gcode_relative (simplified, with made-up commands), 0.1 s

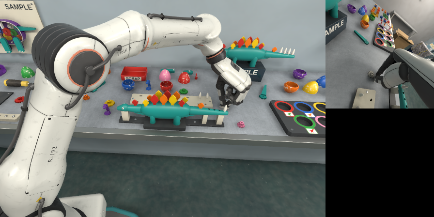R 404 -590 32, 1 4 -100, -44 -89 -4, 0, tips 21 56 176, 24 74 178, 9 62 97, -14 59 86, -30 57 78. Base. Camera -136 -269 491, 75 -10 -65, -12 -99 1

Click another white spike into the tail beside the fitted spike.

G91 G1 X0.6 Y0.6 Z-1.3
